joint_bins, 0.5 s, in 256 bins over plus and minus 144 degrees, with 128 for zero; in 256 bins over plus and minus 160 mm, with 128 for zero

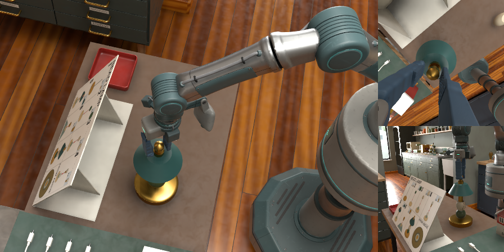R joints -44 46 74 0 60 -107, 506 465 1032, -1 0 -100, -49 -87 1, 37. Torso joints 260. Base. Camera 187 976 2241, 22 -43 -88, -81 -58 8

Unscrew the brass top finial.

127 129 127 128 129 185 104 128 128 128 128
